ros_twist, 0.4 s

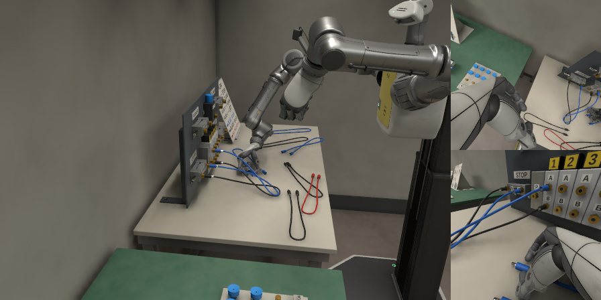R 632 -32 4, -27 49 -83, 88 48 0, 11, tips 17 31 122, 18 70 123, 7 47 80, -11 43 72. L 457 504 463, -12 -74 -66, -59 -48 64, 12, tips 16 -30 122, 18 -71 123, 6 -47 80, -11 -43 71. Base. Camera 472 1555 759, 16 -91 -37, -99 -17 0

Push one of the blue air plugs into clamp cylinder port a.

right_twist: {linear: {x: -0.001, y: 0.000, z: 0.000}, angular: {x: 0.00, y: 0.00, z: 0.00}}
right_gripper: {position: 0.003}
right_thumb: {thumb_x: 0.004, thumb_y: 0.013, thumb_z: 0.000}
right_index: {index_x: 0.003, index_y: -0.013, index_z: 0.000}
right_middle: {middle_x: 0.000, middle_y: 0.000, middle_z: 0.000}
right_ring: {ring_x: 0.000, ring_y: 0.000, ring_z: 0.000}
left_twist: {linear: {x: 0.000, y: 0.000, z: 0.000}, angular: {x: 0.00, y: 0.00, z: 0.00}}
left_gripper: {position: 0.012}
left_thumb: {thumb_x: 0.000, thumb_y: 0.000, thumb_z: 0.000}
left_index: {index_x: 0.000, index_y: 0.000, index_z: 0.000}
left_middle: {middle_x: 0.000, middle_y: 0.000, middle_z: 0.000}
left_ring: {ring_x: 0.000, ring_y: 0.000, ring_z: 0.000}
cmd_vel: {linear: {x: 0.000, y: 0.000}, angular: {z: 0.000}}
